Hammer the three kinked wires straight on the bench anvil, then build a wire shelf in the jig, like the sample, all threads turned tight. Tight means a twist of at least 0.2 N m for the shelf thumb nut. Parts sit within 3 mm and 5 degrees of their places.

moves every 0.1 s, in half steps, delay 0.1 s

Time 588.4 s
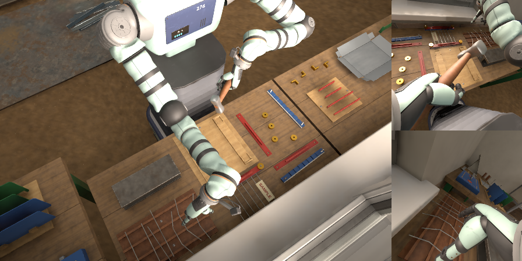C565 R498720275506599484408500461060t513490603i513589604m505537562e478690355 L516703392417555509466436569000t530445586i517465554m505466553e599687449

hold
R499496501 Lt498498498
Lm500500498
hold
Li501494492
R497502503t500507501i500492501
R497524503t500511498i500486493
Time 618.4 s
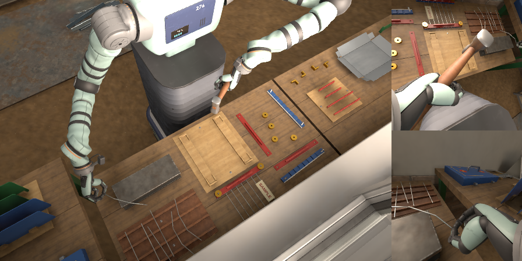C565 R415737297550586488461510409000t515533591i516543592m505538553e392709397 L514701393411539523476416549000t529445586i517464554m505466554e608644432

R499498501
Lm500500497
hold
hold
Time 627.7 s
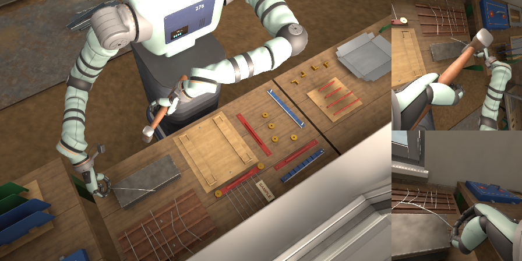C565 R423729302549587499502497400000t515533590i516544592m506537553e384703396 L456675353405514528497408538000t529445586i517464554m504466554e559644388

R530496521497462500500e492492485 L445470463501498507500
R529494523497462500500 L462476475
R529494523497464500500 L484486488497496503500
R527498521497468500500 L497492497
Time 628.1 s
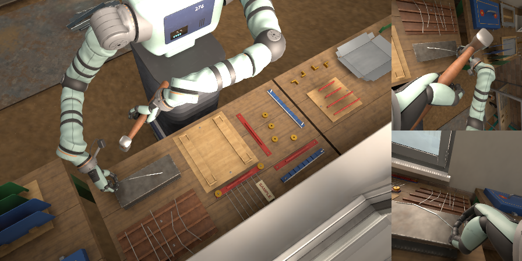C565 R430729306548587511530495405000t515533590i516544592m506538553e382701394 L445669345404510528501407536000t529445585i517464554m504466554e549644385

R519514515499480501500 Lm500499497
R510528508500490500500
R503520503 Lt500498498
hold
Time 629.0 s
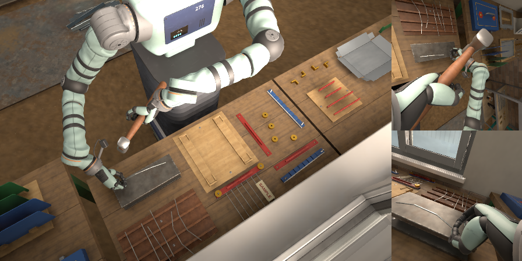C565 R433734309546587517543495410000t515533590i516544592m506538553e384702393 L445669345404509526501407537000t529445585i517464554m504466554e549645385

R503500503489500494500
R503500506488502492500 Lt499498500m501500498
R501500504486502491500
R503502503490500492500
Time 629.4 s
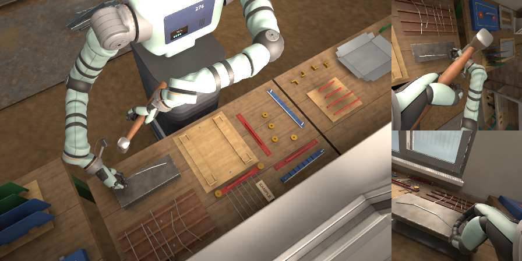C565 R433735309550586510542486410000t515533590i516544592m506538553e386705396 L445669345404509526501407537000t529445586i517464554m505466554e549645385

R503506503493500495500
hold
hold
Lt499497498m500500497
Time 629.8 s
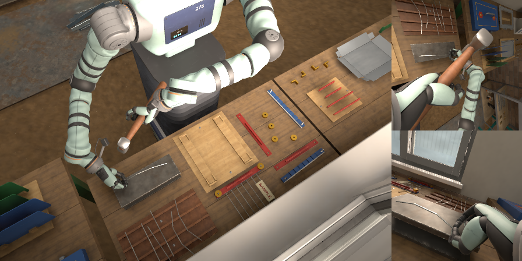C565 R433736309553585506541481411000t515533590i516544592m506538553e388707398 L445669345404509526501407537000t529445586i517464554m505466554e549645385

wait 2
R501496501500500503500 L506510500482500468500
R501496501501498504500 L509544498469500442500m500499498
R500496503501498504500 L506656497478500458500
L503774497e457646504
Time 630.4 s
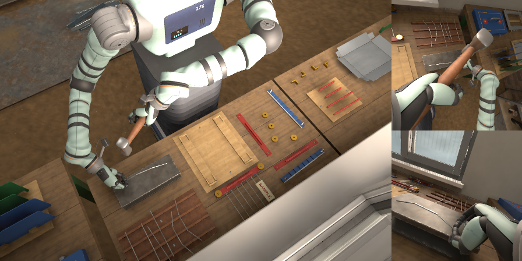C565 R433736309551586507542482411000t515533590i516544592m506538553e388706397 L446687344410538524477416549000t529445586i517464554m505466554e543640385

L503824500e438710532
L503740506496498498500e437664544
L499602511m499500498e466568525
L500522508e488512505
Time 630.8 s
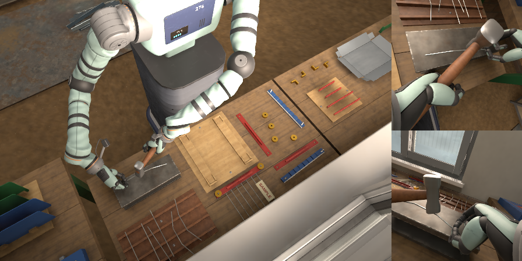C565 R434736308550586507542483411000t515533590i516544592m506538553e388706397 L446735344411538524478416549000t529445586i517464554m505466554e534671390

L500502506t500497498e493500501
Le493502501
hold
Lm501500497
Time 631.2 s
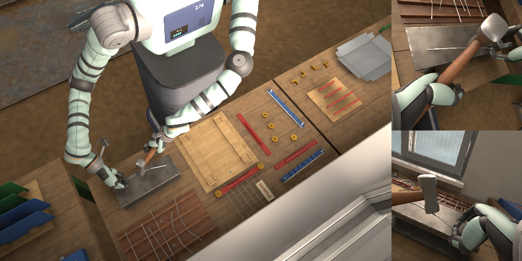C565 R434736309550586507542482411000t515533590i516544592m506538553e388706397 L446736344411539523476417551000t529445586i517464554m504466554e533672391

L501432501
L501316501e549374458
L501238501m500499497e546318461
L500212503t499497498e529302487
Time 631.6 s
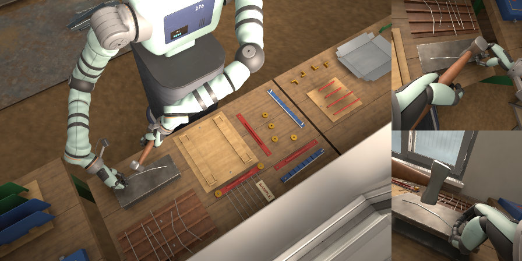C565 R434736308550586507542483411000t515533590i516543591m506538553e388706397 L447711344411540522475417550000t530445586i517464554m505467553e538659387

L497272508e510352505
L495388510m500498498e500438506
Le499490501
L501492501
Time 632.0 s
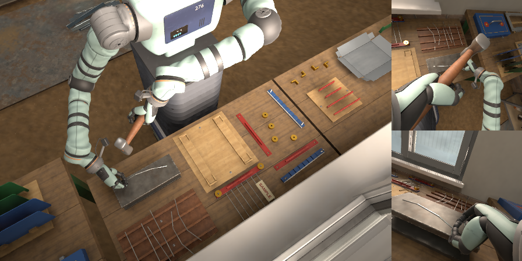C565 R433736309550586507542482411000t515533590i516544591m506538553e388706397 L446674344411540522475417549000t530445586i517464554m505466553e542628386

hold
R500498503 L501494504501502504500
L500490503502502509500m500499499
L500488503505500514500
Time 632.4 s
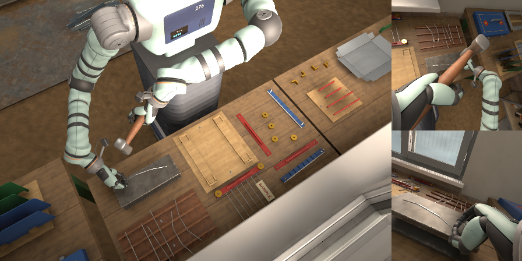C565 R433736309550586507542482411000t515533590i516544591m506538553e388706397 L446674344410536524479415548000t530445586i517464554m505466553e543630386

L500486503510500520500
L498486504512500522500t499498498
L498486504510500523500
L498488504509500522500
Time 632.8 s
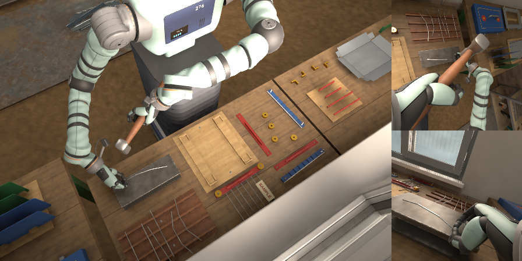C565 R433736309550586507542482411000t515533590i516544591m506538553e388706397 L446671345405518527493408539000t530445585i517464554m504466554e547638385

L498490504506500516500
L499492501502502509500
L500494503
L501496504499500501500
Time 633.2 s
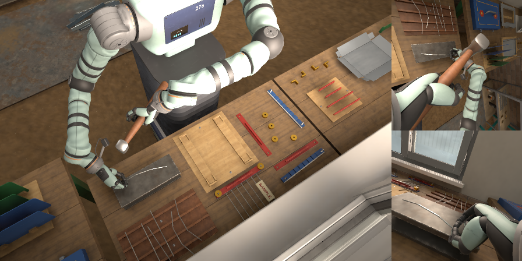C565 R433736309550586507542482411000t515533590i516544591m506538553e388706397 L445670345405510528501406535000t530445585i517464554m504466554e548642385

Lm500500499
L500496503
hold
Rt503517488
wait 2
R503496506503500503500 Lt499497499i500496493
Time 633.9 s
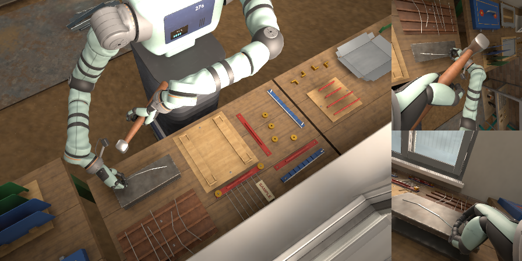C565 R433736309550586507542482411000t515533590i516543591m506538553e388706397 L445670345404509528501406535000t530445585i517464554m504466554e548642385

R505496506507498505500e498496489
R504496504514496506500e491490476
R504496502518494511500
R504496502522492512500
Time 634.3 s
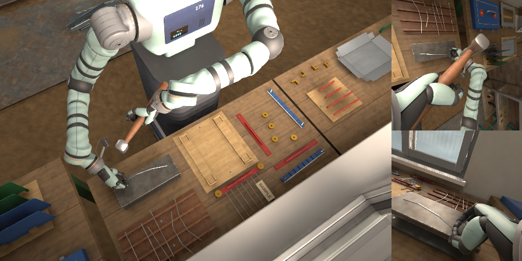C565 R434736309546587515545491411000t515533590i516543591m506538553e385703393 L445670345404509528501406535000t530445586i517464554m504466554e548642385

R504498502522492512500
R503498500517494509500 Li501496493m501500498
R501498501511496506500
hold
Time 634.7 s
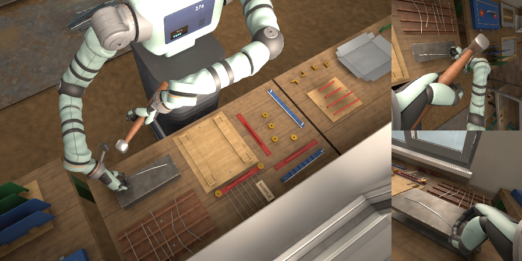C565 R434736309538587530549508413000t515533590i516543591m506538553e382698385 L445670345404509528501406535000t530445586i517464554m505466554e548642385

hold
hold
Lm500500498
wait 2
R501498501500496500500 L506506500473496473500m499500499
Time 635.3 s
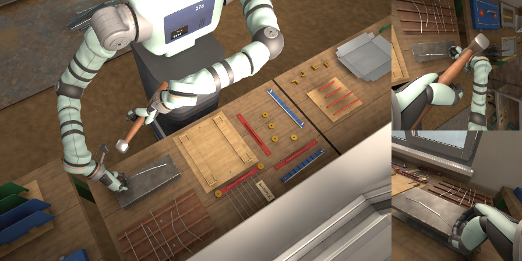C565 R434736309537587531550509414000t515533590i516543591m506538553e382698385 L445670345404509528501406535000t530445586i517464554m505466554e548642385

R501498501500492500500 L509540498450492451500
R500498503497494500500 L507654496462494464500
L504770499
R503498500 L503808503e448712520
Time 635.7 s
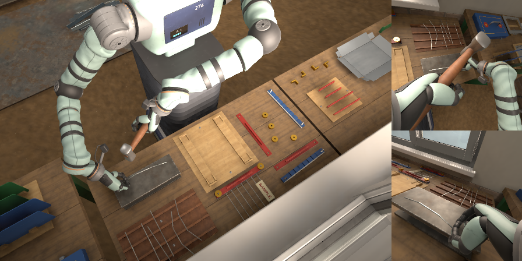C565 R434736310536588532553509416000t515533590i516543591m506538553e382698384 L446695343409537519479419555000t529445586i517464554m504466554e544636385

L501778504e428710555
L500668508m500499499e441628548
L501558510e474540519
L503516506e490508504
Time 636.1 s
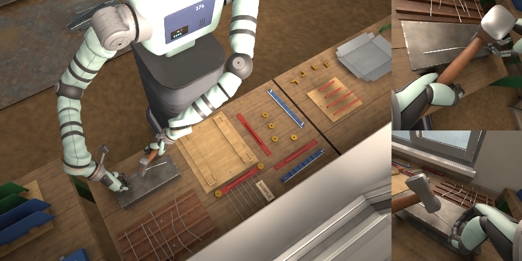C565 R434736310536588532553509416000t515533590i516544592m506538553e382698384 L447742344409538519479420556000t529445586i517465554m504467554e533676393

Ri504482484 Lt500497498m501499498e494508503
hold
R501496501500500500500
L501494504m500499497
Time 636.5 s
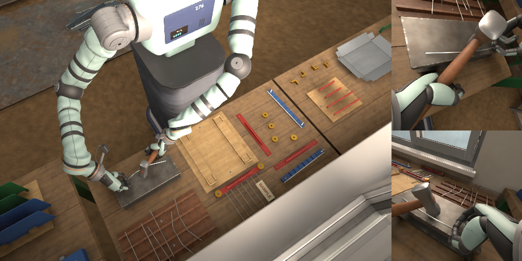C565 R434736310536588532553509416000t515533590i516543592m506538553e382698384 L447743344409537519479420556000t529445586i518465554m505467555e532677393

R501496501 L500420503e531460480
L500316503m500498497
L501248501
L498208504
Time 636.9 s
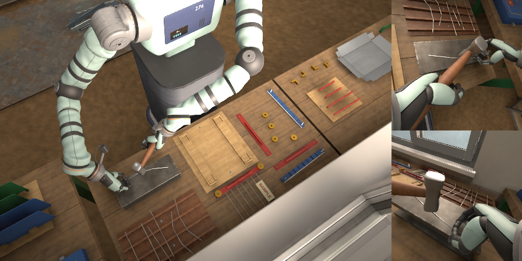C565 R434736309536587532553509416000t515533590i516543592m506538553e382698384 L447710343409537518478420555000t530445585i517464554m505466553e543654386

L498226507
L498338510
L498444507
Lt499497498
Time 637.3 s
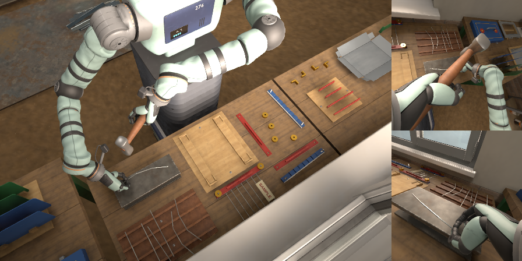C565 R434736310536588532553509416000t515533590i516543592m506538553e382698384 L446674344409537518478420555000t530445585i517464554m505466554e546632386

hold
hold
Lm500500498
hold
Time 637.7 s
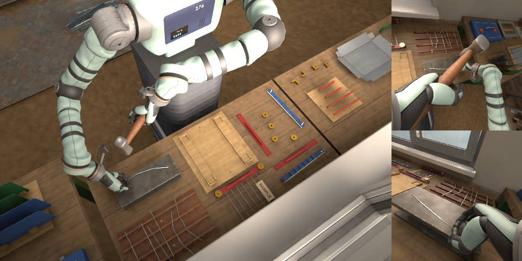C565 R434736309536588532553509416000t515533590i516543592m506538553e382698384 L446674344409537519479419555000t530445585i517464554m505466554e546633386

hold
L501492504500500506500
L501490504502500511500
L500488503506500519500
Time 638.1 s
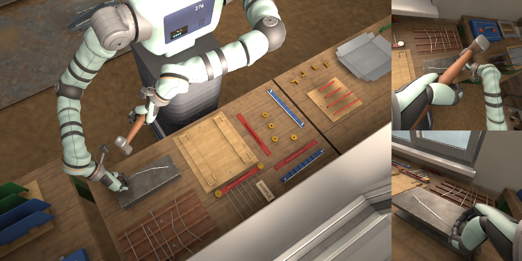C565 R434736309536588532553509416000t515533590i516543592m506538553e382698384 L446673344408534519481418554000t530445585i517464554m505466554e547633386

L498486504509500524500m500500499
L498484504509500524500
L498484504507500523500
L497488506506500519500t498498499
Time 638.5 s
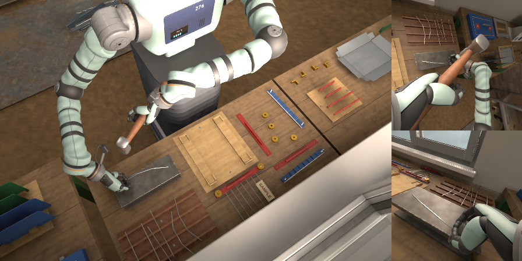C565 R434736309536588532553509416000t515533590i516543592m506538553e382698384 L446670344404516521496412547000t530445585i517464554m505466554e550641386

L498492504504500513500
L501494504
L501494504
hold
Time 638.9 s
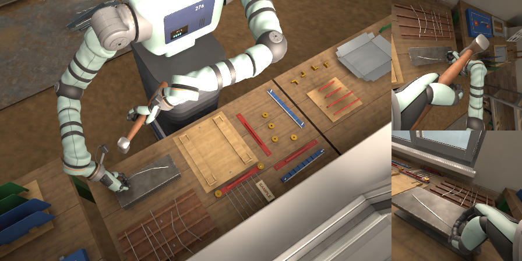C565 R434736309536588532553509416000t515533590i516543592m506538553e382698384 L445669344403507521503410544000t529445586i517464554m505466554e552646386

Li500496492
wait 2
R500474503 L518504516
R497454500500502500500 L538514530496500496500t500497498
R485456489496514501500 L557520542493500493500
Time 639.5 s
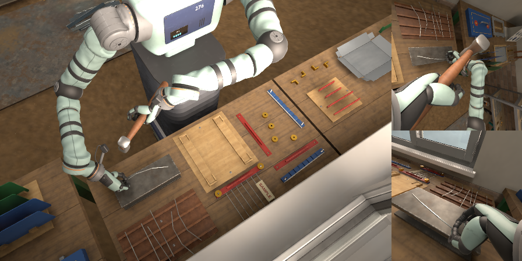C565 R434733309536588532553509416000t515533590i516543592m506538553e380696383 L448670346403508521502411545000t529445586i517464554m505466554e556646387

R470466479492526500500e496502514 L571526552493500493500
R464480473489532499500 L578530556495500491500
R464492473489532499500 L579532558495502491500
R462496473489532499500 L578532559493502490500i501497492m500499499
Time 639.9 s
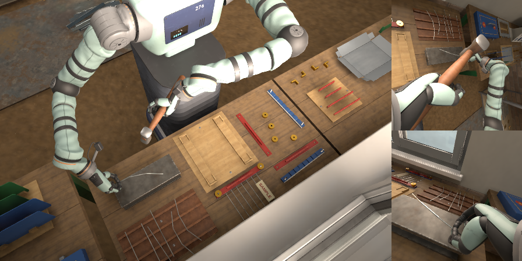C565 R428727303541589519536503407000t515533590i516543592m506538553e380697387 L463677357403514520497412547000t530445586i517464554m505466554e574645394

R460498471487534501500 L578532559493502490500
R463498471487534501500 L579532558495502491500
R464502473489532499500 L579532558495502491500
R470514476490528501500 L579532558493502490500
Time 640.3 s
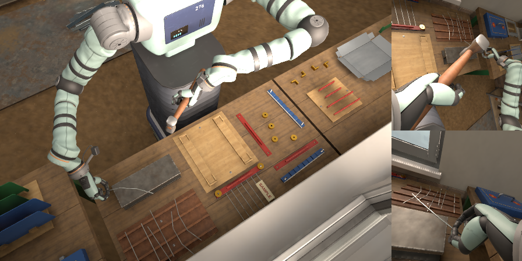C565 R419728296544590500511495401000t515533590i516543592m506538553e382700390 L481685369404520519492414550000t530445586i517464554m505466554e589645405

R477526480491524502500 L579532558493502490500
R488532489e529526506 L578534559493502490500
R497532500499504501500 L578534559495502491500m500500498
R500518503 L577532557495500491500i501496492
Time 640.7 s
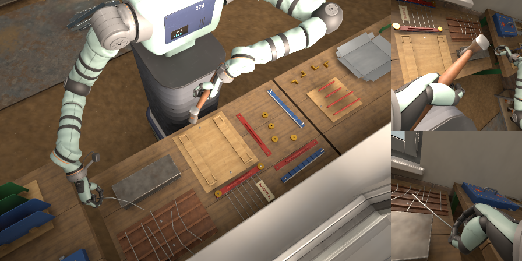C565 R415733292543590491498490400000t515533590i516543592m506538553e386704392 L496692380405526519487416553000t530445586i517464554m505466554e599646417

R500504503 L570528553495502491500
L557522542495502491500
L541516530
L520508517
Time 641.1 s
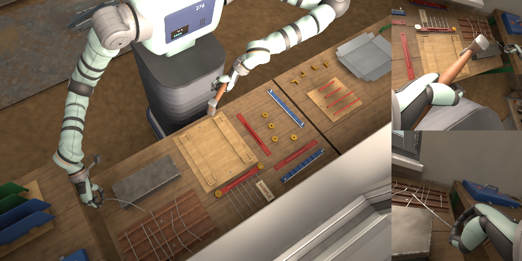C565 R415736292543590490497490401000t515533590i516543592m506538553e388705392 L512699391407533518482419556000t530445586i518464554m505466554e609647436

Li500496492
hold
hold
hold
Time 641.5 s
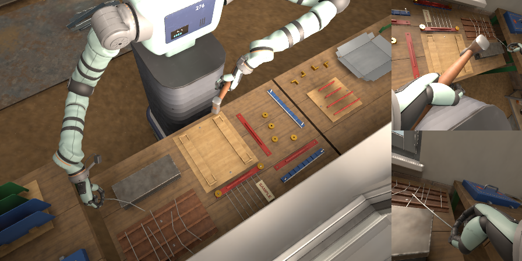C565 R415736292543590490497490400000t515533590i516543592m506538553e388705392 L513700392407533518482419555000t530445586i517464554m504466554e609647437

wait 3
L501498501
hold
hold
Lm500500499
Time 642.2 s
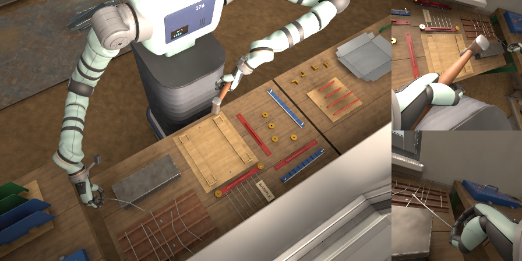C565 R415736292543590490497490401000t515533590i516543592m506538553e388705392 L514700392407533518482419555000t530445586i517464554m504466554e609647437

hold
R503500503
R503506503497500500500
R501508504 Li501496492
R501508504
R501506504
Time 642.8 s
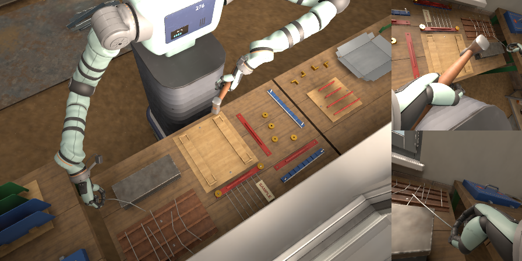C565 R415738292543590489497489401000t515533590i516543592m506538553e389706393 L514700392407533518482419555000t530445586i517464554m504466554e609647437

hold
hold
hold
Rt501509495i502490493
Rt499500500i500499500 Lm500499499
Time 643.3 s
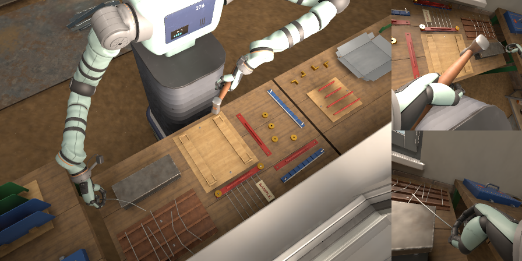C565 R415739292543590489497489401000t515533590i516543592m506538553e389707393 L514700392407533518482419555000t530445586i518464554m504466554e609647437

Rt500499500i500501500
Rt500498500i500502500
Rt500497500i500503500
Rt500494500i499507500m500499503
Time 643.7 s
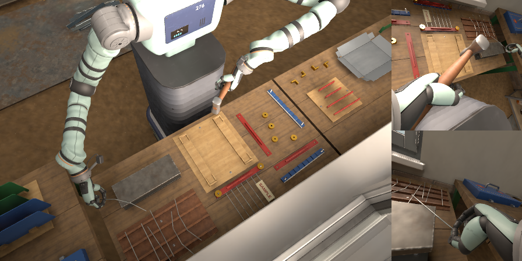C565 R415739292543590489497489401000t515531590i516544592m506538553e389707393 L514700392407533518482419555000t530445586i518464554m504466554e609647437

Rt500490501i499511500m500500505
Rt500493501i499509500m500500505
Rt499497500i499505500m500500505 Lt498496498
Rm500500504
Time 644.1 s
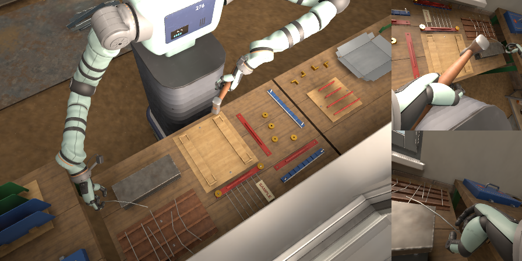C565 R415739292543590489497489401010t515523591i515555592m506537558e389707393 L514700392407533518482419555000t530445586i518464554m504466554e609647437

R500488500m500499504
R500470500 Lt499497498
R497458506501504499500 Lm500500498
R491456508504510499500
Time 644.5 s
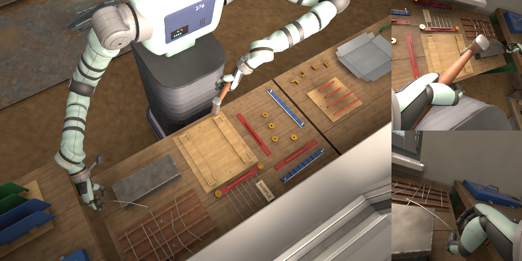C565 R415736292543590489497489401010t514523591i514556592m506536562e388706393 L514700392407533518482419555000t529445586i518464554m504466554e609647437

R485466511509516498500 L500496503
R481480515513522496500 Li500496492
R482498513511522498500
R491514511509516498500
